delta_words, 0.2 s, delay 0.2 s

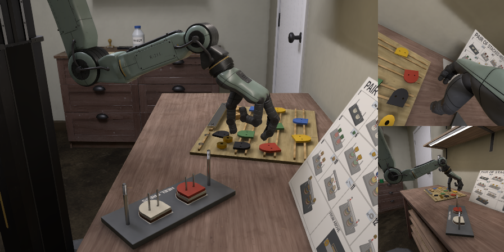R 147 346 884, 0 100 0, 90 0 -43, 65, tips 19 14 149, 31 98 150, 9 98 150, -13 48 79. Base. Camera 452, -1 35 94, 100 2 0

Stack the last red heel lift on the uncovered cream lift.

R right 42 down 8 away 41 ccw 18 open 1t500500500i500500500r500500500 B500500500
